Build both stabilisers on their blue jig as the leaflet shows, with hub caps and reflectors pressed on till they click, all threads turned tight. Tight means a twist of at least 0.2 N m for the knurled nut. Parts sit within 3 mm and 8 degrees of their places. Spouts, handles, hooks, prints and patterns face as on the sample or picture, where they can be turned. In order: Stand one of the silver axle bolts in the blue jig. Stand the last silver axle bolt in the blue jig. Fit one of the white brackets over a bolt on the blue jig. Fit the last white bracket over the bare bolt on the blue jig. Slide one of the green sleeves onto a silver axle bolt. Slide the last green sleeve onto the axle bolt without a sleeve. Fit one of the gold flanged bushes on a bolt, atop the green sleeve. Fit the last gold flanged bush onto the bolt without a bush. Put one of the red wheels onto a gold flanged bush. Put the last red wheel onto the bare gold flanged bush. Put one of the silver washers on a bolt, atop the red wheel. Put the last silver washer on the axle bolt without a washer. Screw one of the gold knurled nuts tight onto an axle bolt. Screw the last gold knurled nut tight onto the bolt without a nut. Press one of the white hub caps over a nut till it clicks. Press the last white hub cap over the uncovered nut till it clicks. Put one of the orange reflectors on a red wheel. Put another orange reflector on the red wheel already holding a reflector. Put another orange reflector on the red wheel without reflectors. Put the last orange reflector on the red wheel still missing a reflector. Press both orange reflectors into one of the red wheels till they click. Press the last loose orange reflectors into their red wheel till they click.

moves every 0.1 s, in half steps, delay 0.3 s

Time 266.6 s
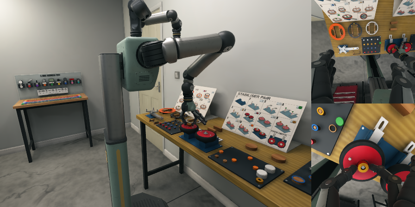C514 R550598505505600497594494468026t500477644i523602629m500521647r477603629e581477463 L539491587500600500535500406126t500576645i523426647m500426647r477426647e467420607

R498500498500500500500t500507498i500496504m500487495r500494505
Rt500510497i500494505m500484494
Ri500494505r500494505
R498498498500502500500t500509497i500494505m500485495r500494505
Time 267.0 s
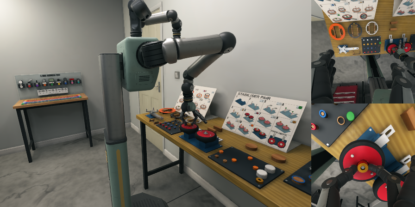C514 R550598505506600498599494486023t500478644i523602629m500519646r477602630e581478462 L539491586499600500535500406126t500576645i523426647m500426647r477426647e467421607

R498498498500516500500i500494505r500494505
R498498498502534500500i500493505r500493505
R498498500502562500500t500509497r500494504
R498498500500586500500
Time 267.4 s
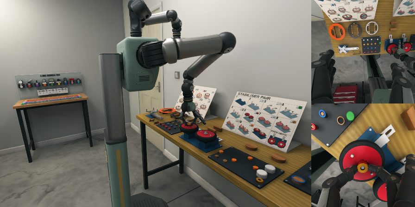C514 R550598505506600498599494484020t500479644i523596635m500517646r477595636e581478461 L539491586499600500535500406126t500576645i523426647m500426647r477426647e467421607

R500498500500598500500i500496503r500496502
R500498500500600500500i500495503r500496502
R500498498500600500500
R500498498500600500500i500499500r500495502
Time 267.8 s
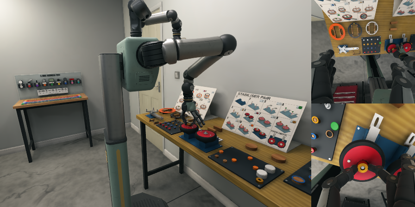C514 R550598505504600496577494437020t500479644i523589640m500517646r477588640e582481460 L539491586499600500535500406126t500576645i523426647m500426647r477426647e467421607

R500498498500600498500i500499500r500495502e502514488
R500500498500602498500i500498501r500495502
R500498498502600500500i500496502r500496502
R500498498502600500500
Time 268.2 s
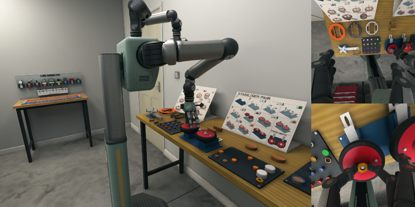C514 R550598505500600494512494401020t500479644i523585642m500517646r477583643e583486457 L539491586500600500535500406126t500576645i523426647m500426647r477426647e467421607

R499500496500600500500
R500498498500600500500i500498501e501512480
R499498496500602500500
R499498496500600500500
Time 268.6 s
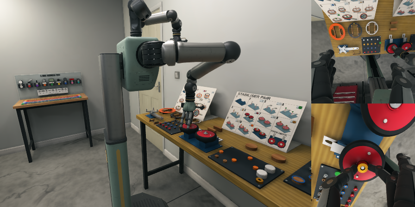C514 R550599505497600496441495420020t500479644i523582644m500517646r477578645e583490452 L539491586500600500535500406126t500576645i523426647m500426647r477426647e467420607

R499500496500600500500
R498500498500600500500
R497500496500602500500e499514480
R499500496500596500500
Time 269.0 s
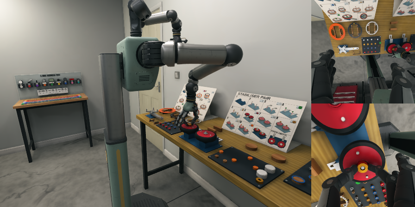C514 R550599504495600499402495483020t500479644i523580644m500517646r477578645e583494447 L539491587499600500535500406126t500576645i523426647m500426647r477426647e467420607

R499500496500560500500
hold
hold
R498500498500500500500
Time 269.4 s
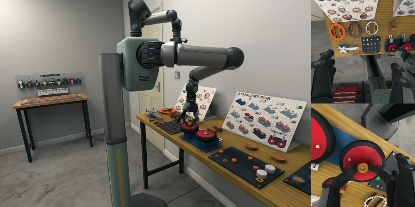C514 R550599504496600503414495551020t500479644i523580644m500517646r477578645e583497442 L539491587499600500535500406126t500576645i523426647m500426647r477426647e467420607

hold
Rt500513496m500480492r500502499
R497500496500502500500t500524489i500502499m500465481r500504498
R497500496500506500500t500533482i500501499m500453467r500503498
